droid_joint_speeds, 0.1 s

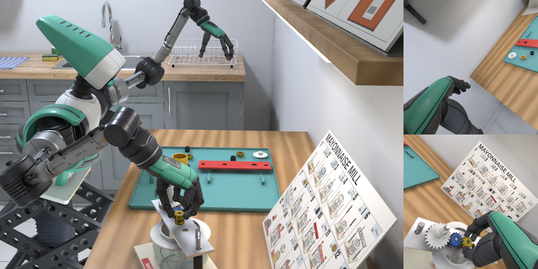R joints 114 89 -62 74 96 -89 -22, 484 -592 156, 0 0 -100, 99 16 0, 15, tips 15 31 124, 24 61 125, 6 61 125, -10 43 56, -22 42 51. L joints 118 58 -40 77 82 -112 -3, 529 395 293, 0 1 -100, -94 34 1, 96, tips 15 12 123, 21 -106 124, 4 -106 125, -13 -107 122, -28 -104 102. Torso joints 121. Base. Camera 575 -1439 640, -5 94 -35, 100 5 0

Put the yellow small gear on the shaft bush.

[-0.02, 0.02, 0.01, 0.09, -0.13, 0.06, 0.29, 0.99, 0.000, 0.000, 0.000, 0.000, 0.000, 0.000, 0.000, 0.000, 0.000, 0.000, 0.000, 0.000, 0.000, 0.000, 0.000, 0.00, 0.00, 0.00, 0.01, 0.00, 0.00, 0.01, 0.00, 0.000, 0.000, 0.000, 0.000, 0.000, 0.000, 0.000, 0.000, 0.000, 0.000, 0.000, 0.000, 0.000, 0.000, 0.000, 0.000, 0.000, 0.000, 0.00]
